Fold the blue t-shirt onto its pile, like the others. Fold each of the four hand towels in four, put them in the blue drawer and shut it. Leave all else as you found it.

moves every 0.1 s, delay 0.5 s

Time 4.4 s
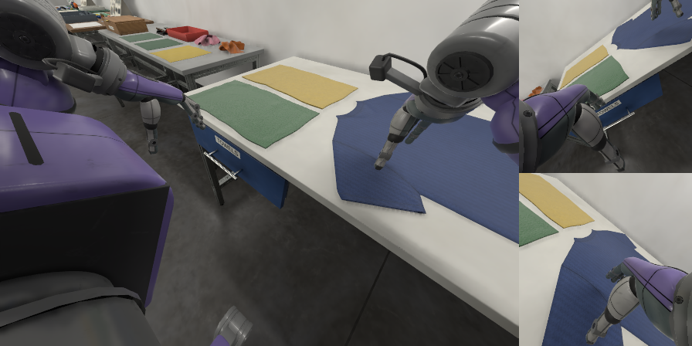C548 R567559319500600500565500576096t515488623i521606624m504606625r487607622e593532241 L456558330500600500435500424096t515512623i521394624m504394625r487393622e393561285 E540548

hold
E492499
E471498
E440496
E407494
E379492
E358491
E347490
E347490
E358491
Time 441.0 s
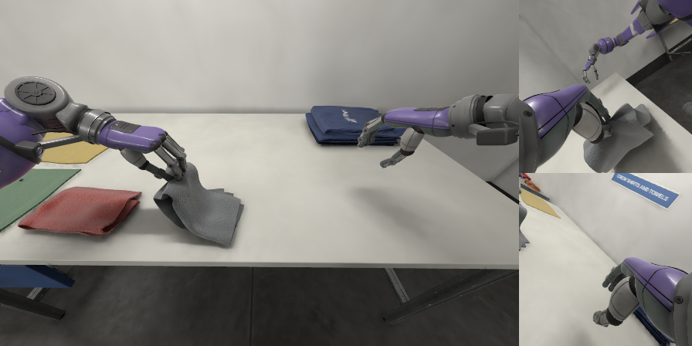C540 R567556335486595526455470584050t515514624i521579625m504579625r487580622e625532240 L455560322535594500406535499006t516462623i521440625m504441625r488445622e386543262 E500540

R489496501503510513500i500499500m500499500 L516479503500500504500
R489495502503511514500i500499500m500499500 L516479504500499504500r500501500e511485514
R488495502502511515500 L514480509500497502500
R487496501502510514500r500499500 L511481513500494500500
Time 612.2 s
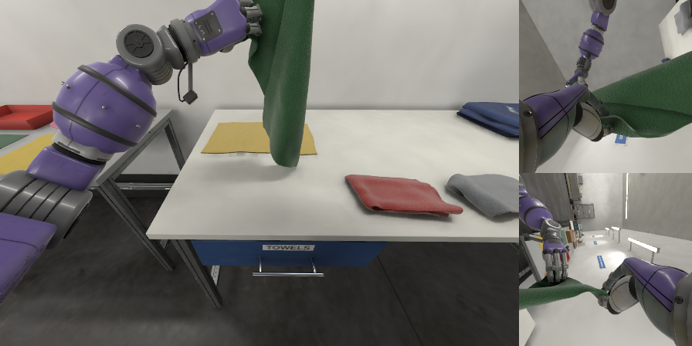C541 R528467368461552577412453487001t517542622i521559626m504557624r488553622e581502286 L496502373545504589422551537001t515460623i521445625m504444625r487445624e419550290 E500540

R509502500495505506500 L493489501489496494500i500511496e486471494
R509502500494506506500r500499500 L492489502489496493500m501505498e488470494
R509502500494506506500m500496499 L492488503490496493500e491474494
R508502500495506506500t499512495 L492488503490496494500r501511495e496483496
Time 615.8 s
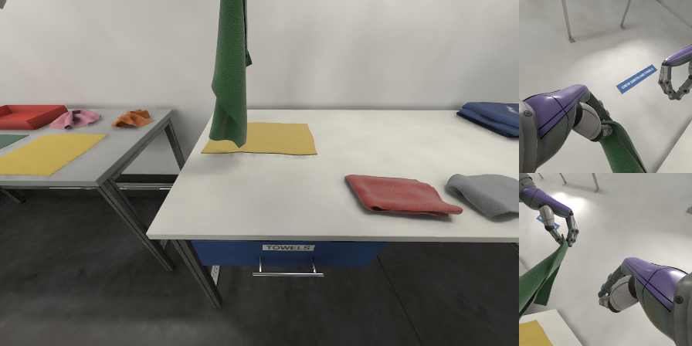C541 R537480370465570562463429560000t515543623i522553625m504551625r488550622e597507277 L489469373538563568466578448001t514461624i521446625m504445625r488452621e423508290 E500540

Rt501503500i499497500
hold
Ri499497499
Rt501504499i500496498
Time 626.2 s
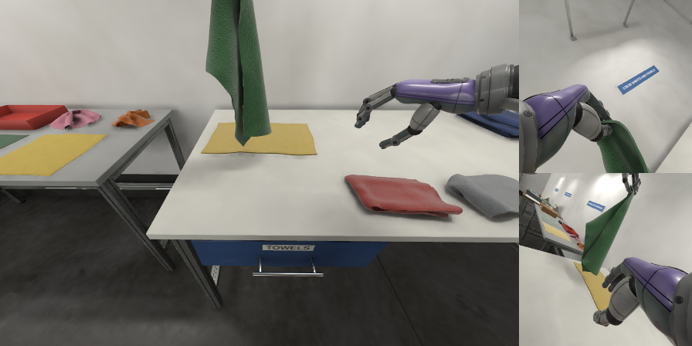C541 R560543333470591530437458565048t515515624i521578625m504578625r487579622e624531242 L490462372539564566468577444001t514461624i521446625m504445625r488452620e426503289 E500540

hold
hold
hold
hold
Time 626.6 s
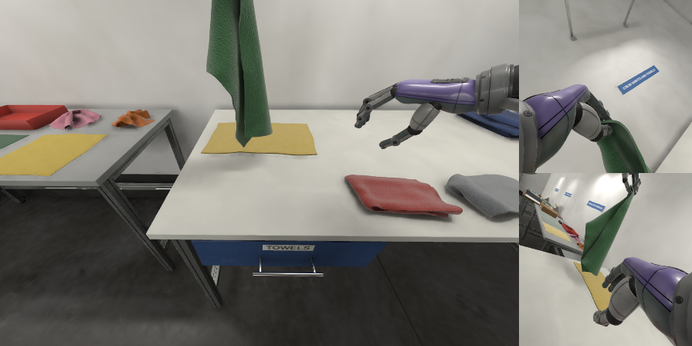C541 R560543333470591530437458565048t515515624i521578626m504578625r487579622e624531242 L490462372539564566468577444001t514461624i521446625m504445625r488452620e426503289 E500540

hold
hold
hold
hold
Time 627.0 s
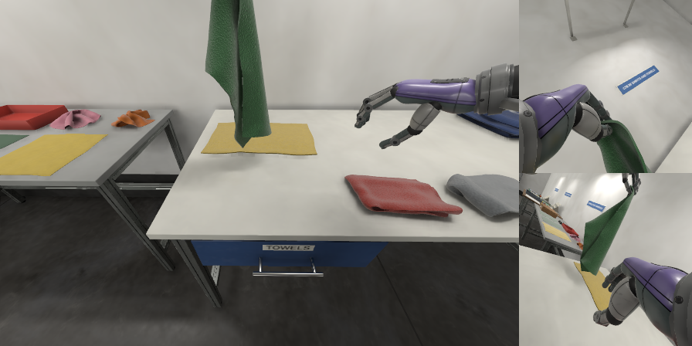C541 R560543333470591530437458565048t515515624i521578625m504578625r487579622e624531242 L490462372539564566468577444001t514461624i521446625m504445625r488452620e426503289 E500540

hold
hold
hold
hold
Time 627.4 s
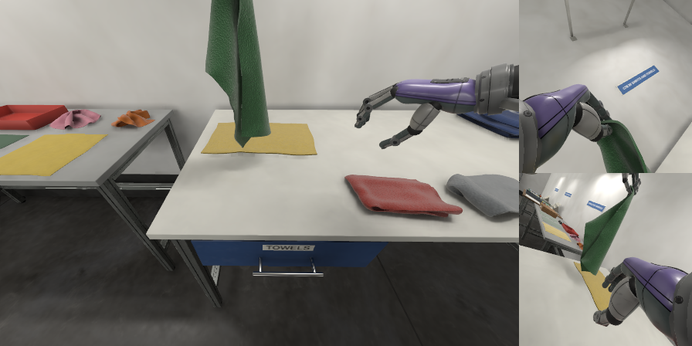C541 R560543333470591530437458565048t515515624i521578625m504578625r487579622e624531242 L490462372539564566468577444001t514461624i521446625m504445625r488452620e426503289 E500540

hold
hold
hold
hold
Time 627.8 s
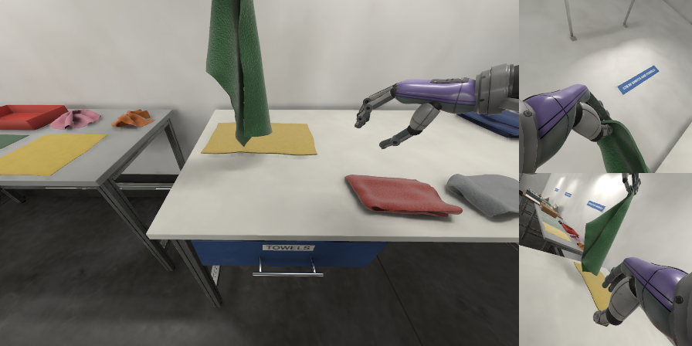C541 R560543333470591530437458565048t515515624i521578626m504578625r487579622e624531242 L490462372539564566468577444001t514461624i521446625m504445625r488452620e426503289 E500540

hold
hold
hold
hold
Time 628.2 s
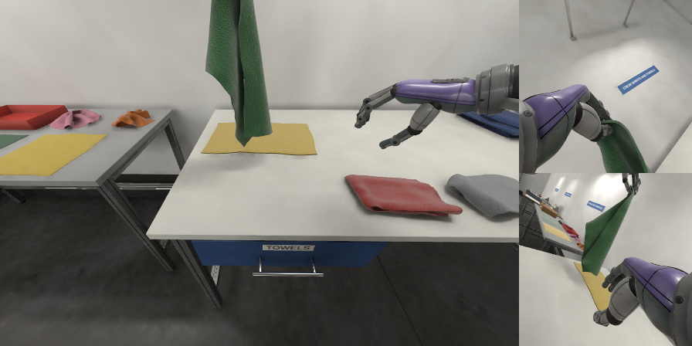C541 R560543333470591530437458565048t515515624i521578626m504578625r487579622e624531242 L490462372539564566468577444001t514461624i521446625m504445625r488452620e426503289 E500540

hold
hold
hold
hold
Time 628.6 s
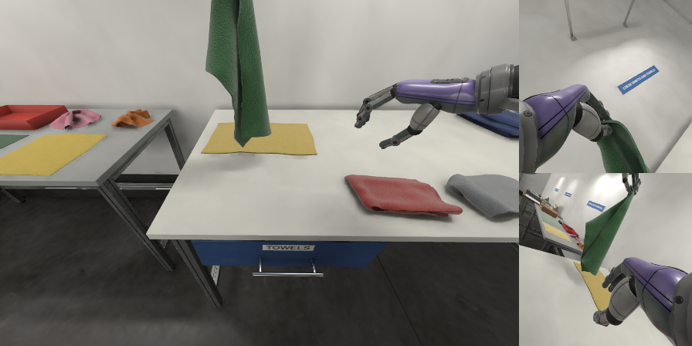C541 R560543333470591530437458565048t515515624i521578625m504578625r487579622e624531242 L490462372539564566468577444001t514461624i521446625m504445625r488452620e426503289 E500540

hold
hold
hold
hold
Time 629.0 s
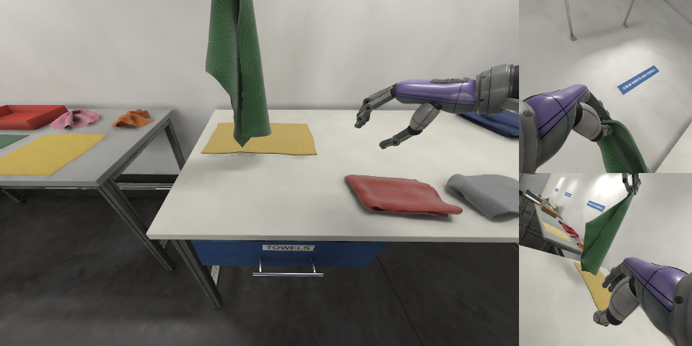C541 R560543333470591530437458565048t515515624i521578625m504578625r487579622e624531242 L490462372539564566468577444001t514461624i521446625m504445625r488452620e426503289 E500540

R498501501500505505500 L500499500500496498500
R495502502499510510500t500501500 L500499500500491496500
R494503502499512513500 L500499499500489495500
R494503502500512513500r500499500 L499499499499489495500
